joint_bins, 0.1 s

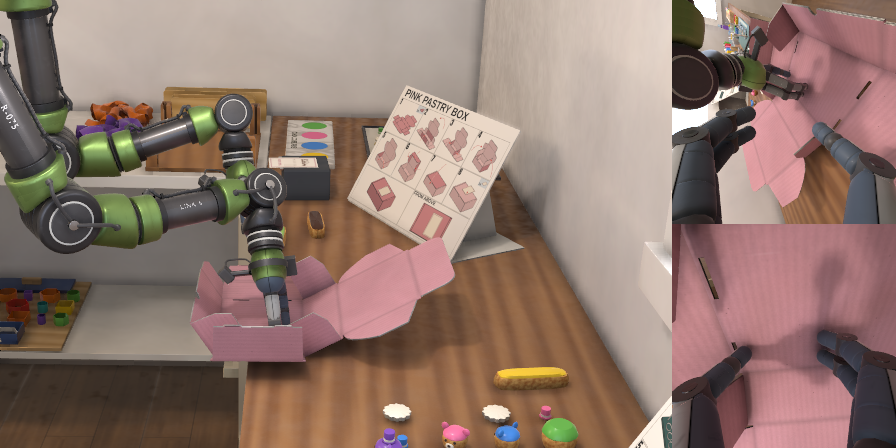R joints -32 16 76 -38 -104 -62, 525 -35 881, 15 2 -99, -3 100 2, 69, tips 0 -44 146, 12 43 146, -12 43 147. L joints 13 -3 110 23 -103 -77, 481 144 1001, 30 -83 -47, -16 44 -88, 60, tips 0 39 145, 12 -38 146, -12 -38 146. Torso joints 737. Base. Camera 555 -1640 1690, 4 93 -36, 100 -3 3

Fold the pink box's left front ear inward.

128 128 128 128 128 128 150 128 127 127 128 128 128 128 128 128 135 124 127 132 125 108 123 128 128 128 128 128 128 128 128 128 128 128 128 128
